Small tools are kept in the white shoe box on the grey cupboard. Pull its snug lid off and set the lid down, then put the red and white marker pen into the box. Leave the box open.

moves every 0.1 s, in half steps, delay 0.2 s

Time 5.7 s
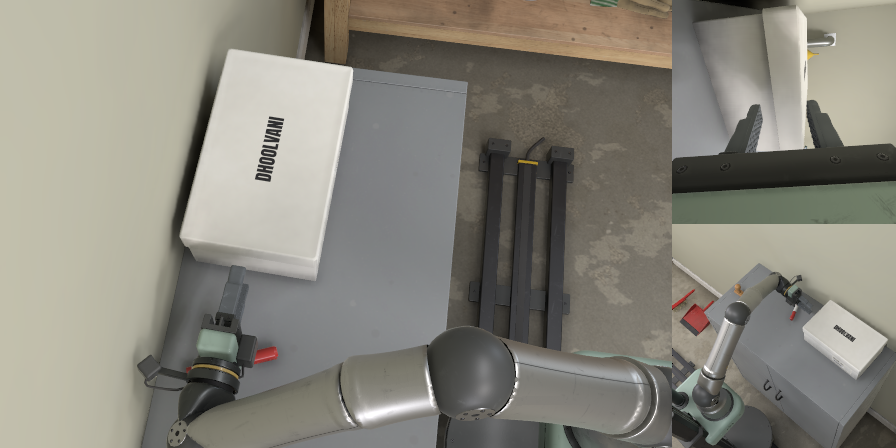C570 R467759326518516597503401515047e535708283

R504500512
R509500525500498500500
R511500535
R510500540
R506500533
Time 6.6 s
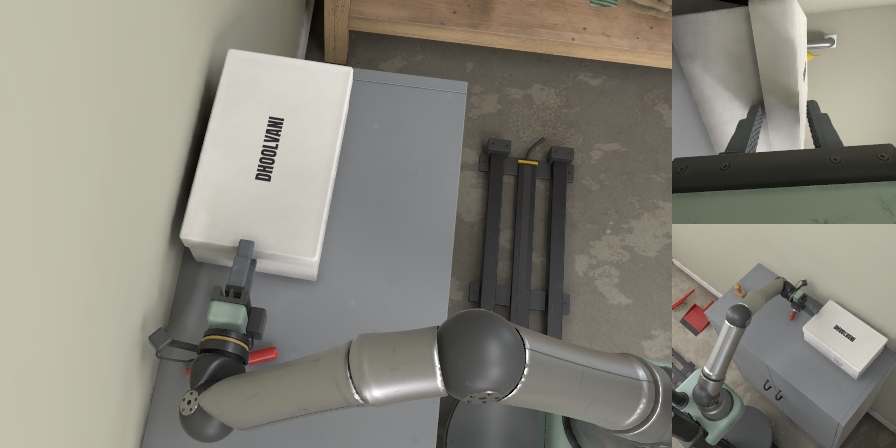C570 R469759336517516597502401515047e537705287

R500482500494500501500
R501486502496500500500
R500494500498500501500
hold
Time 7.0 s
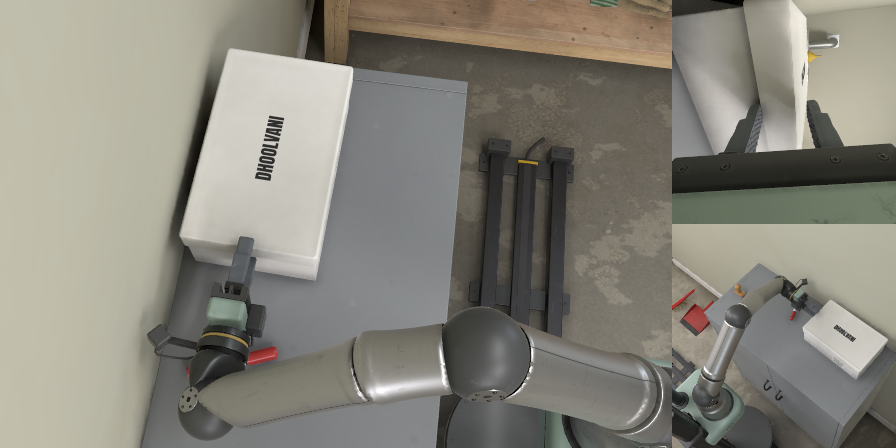C570 R469756336517519597503402518047e539703287

R500500500500500500460
R500500500500500500460
R500502500500500500460
R501500502500500500483
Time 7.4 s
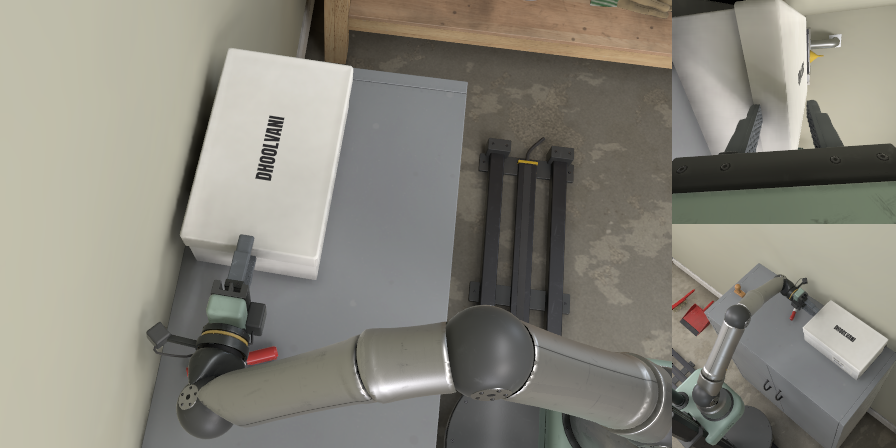C570 R469756336517519597503402519033e539703287

hold
hold
R499502503
R498492501502500499500
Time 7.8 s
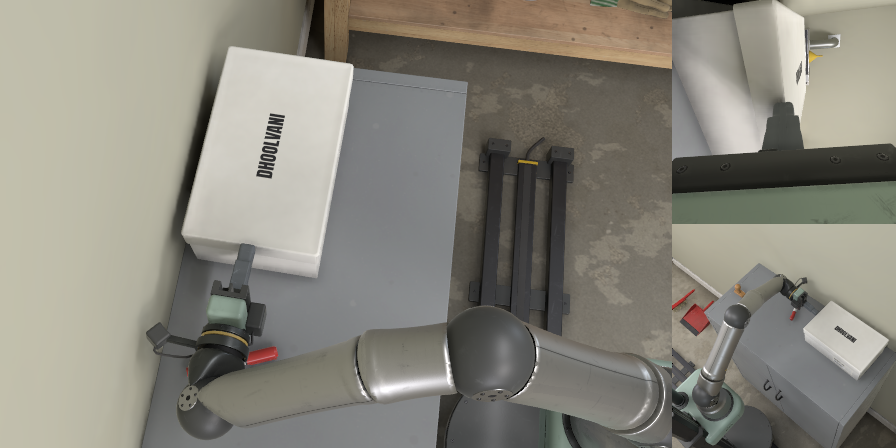C570 R469756336517519597503402518000e539703287

R500480500504500500500
R501462497504500500500
R501450497
R500458500502500499500
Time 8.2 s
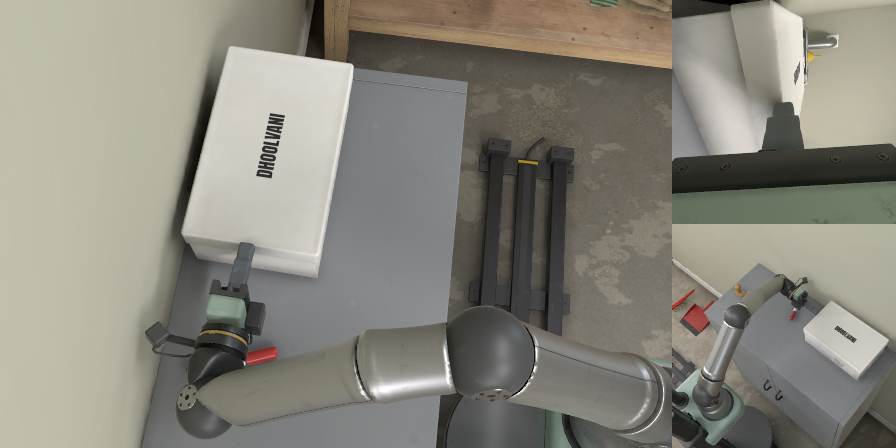C570 R469753336517517597503401517000e540702287

R500474500
R497488499
hold
R500500500
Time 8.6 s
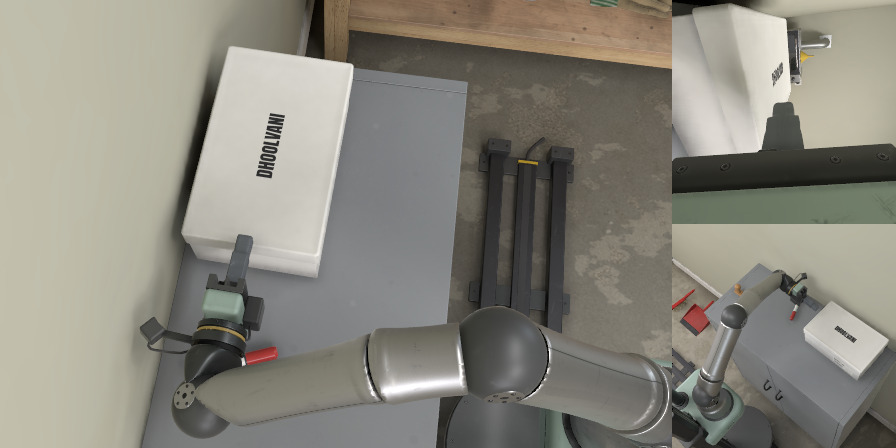C570 R469745335517516597502401516000e542700286

hold
R502500499500500500540
R501508493500500500540
R499518485500500500540
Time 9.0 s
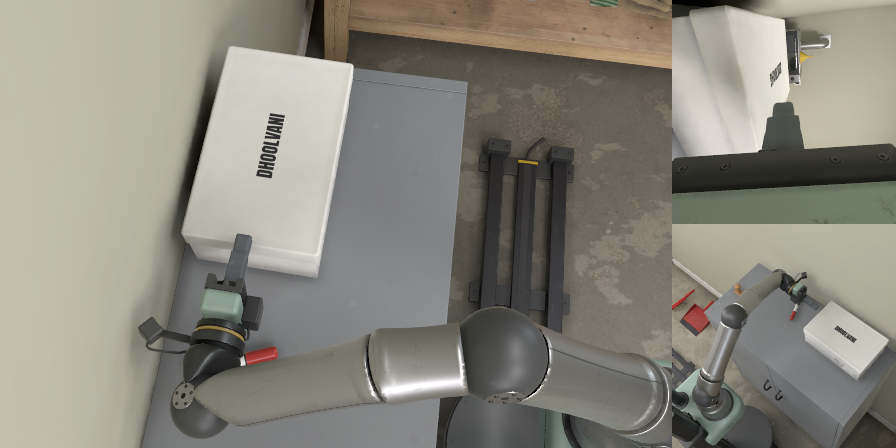C570 R469745335517516597502401515006e542700286

R497532481500500500510
R501546484
R501552493
R501548502
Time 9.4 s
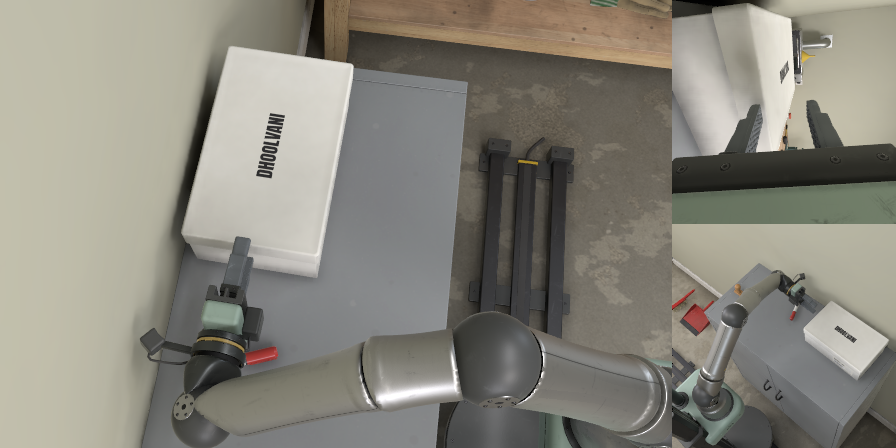C570 R469752332517516597502401516047e539702285

R502532512e491510514
R502514521
R503506523
R503504519
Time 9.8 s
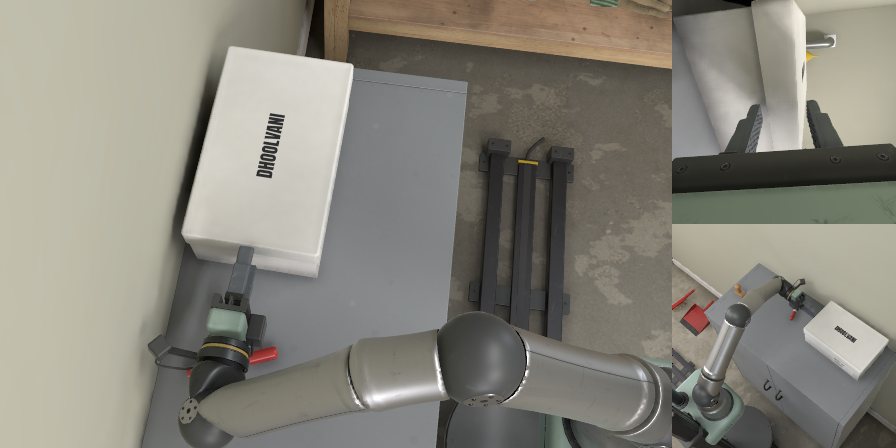C570 R469759334517516597503401515047e537705287

R504500516
R502498512
R500498504
R500496500
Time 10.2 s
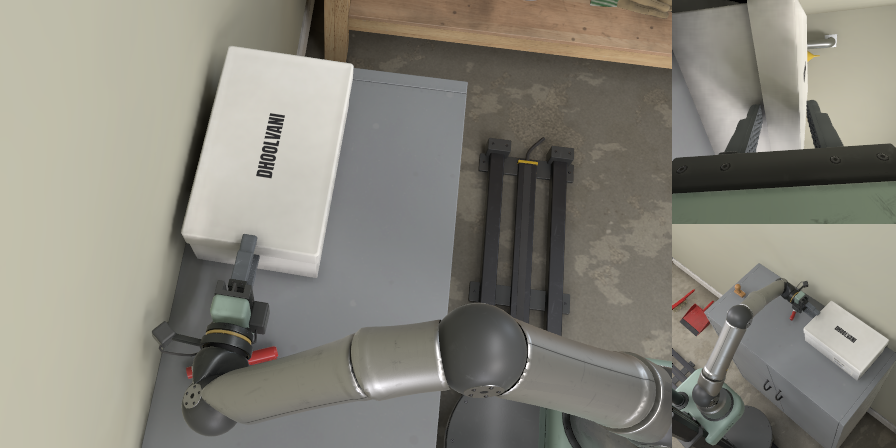C570 R470759338517516597502401516047e538704289

R500492500498498501500
R500488500
R500488500496500500500
R500488500
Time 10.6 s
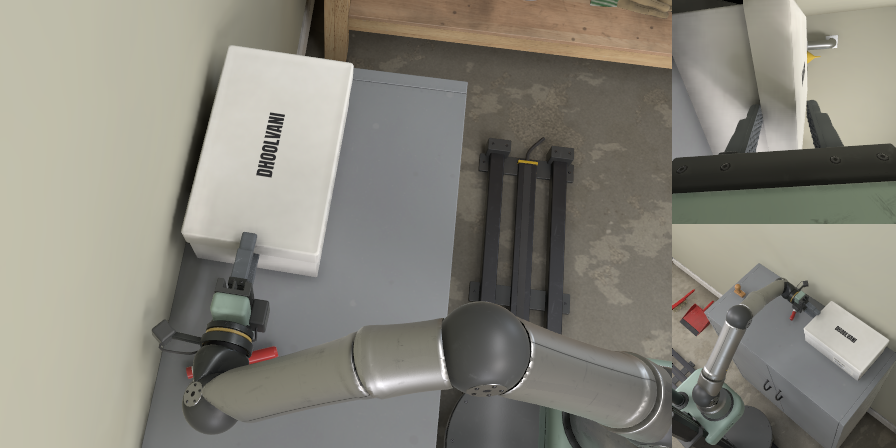C570 R470758338516517597503401517047e539703289

R500492500498500501500
hold
hold
R501492502496500502500
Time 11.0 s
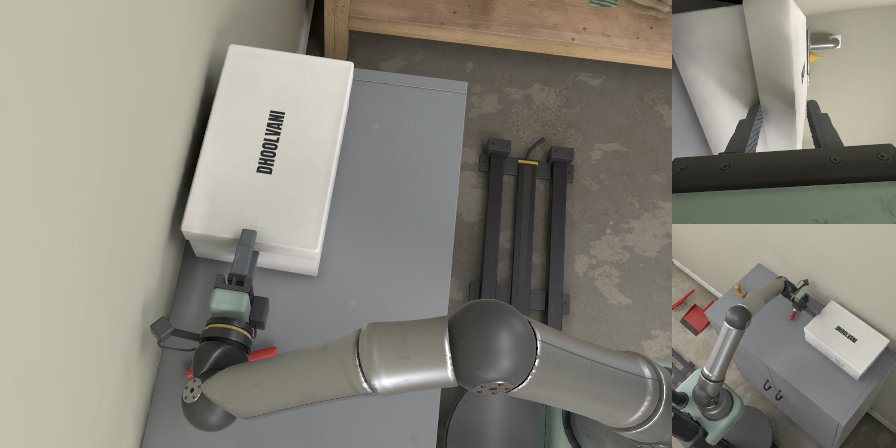C570 R470756338517519597503402519047e540702289

R500486504494500501460
R502488504496500500460
R501496502500500500460
R500500500500500500490
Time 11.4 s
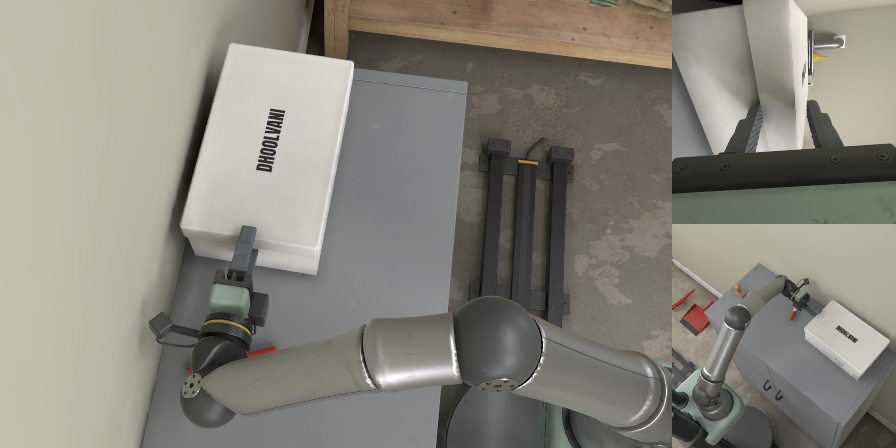C570 R470755339516522596504402522035e541701290

R500498500502500499490
R500492496511500499490
R501486493517500498500
R499486494
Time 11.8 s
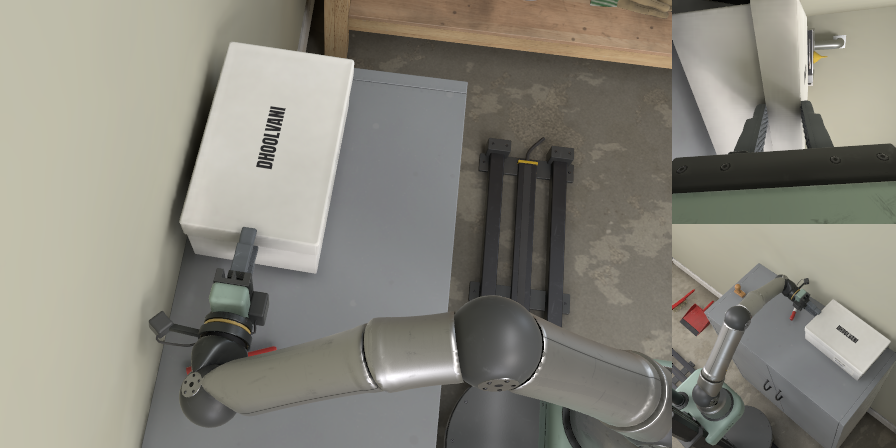C570 R470754338516520597503402520035e541701289

R499492498508500498500
hold
hold
R502502499498500501500
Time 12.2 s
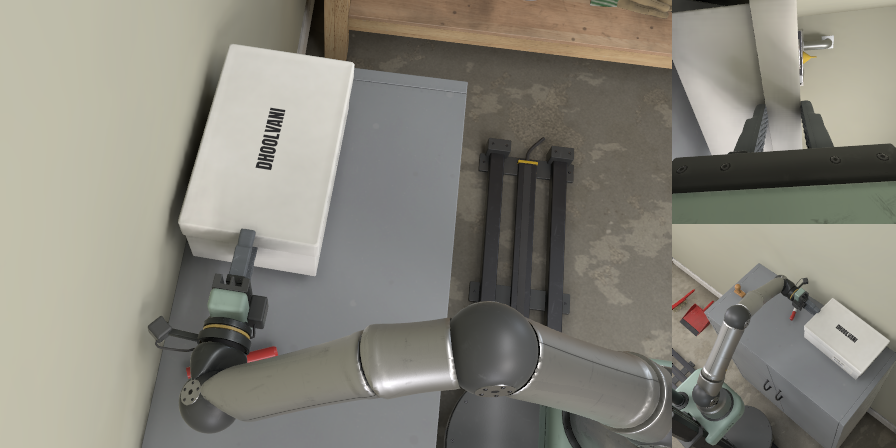C570 R470753338517515597503401515035e540702288

R502506499492500502500
R499510498486500503500
R500512500483500502500
R501508502488500502500
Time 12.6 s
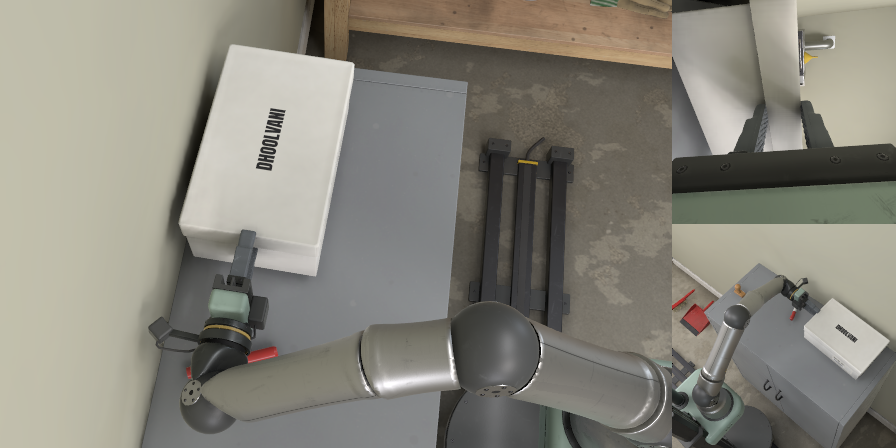C570 R470754337517519597503402518035e540701288

R501502502
R501500502500500500476
R499500498500500500500
hold
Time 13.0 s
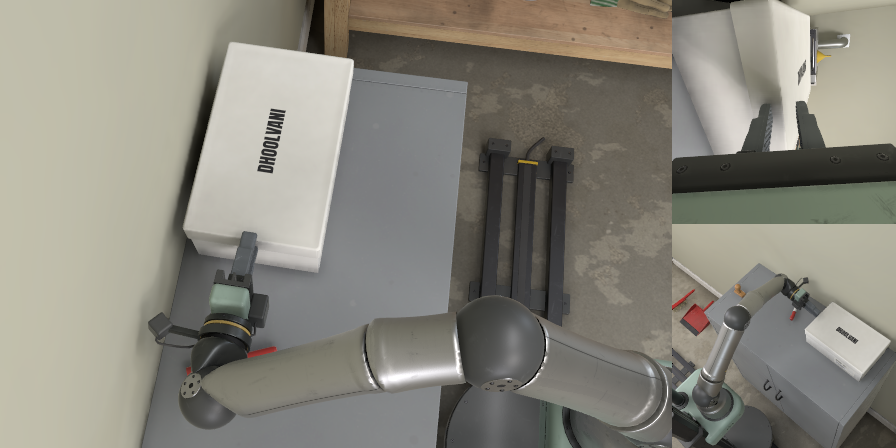C570 R470755338516524596504403523004e541700289

R500500500
R500500500500500500540
R500500500500500500540
R500500500500500500540
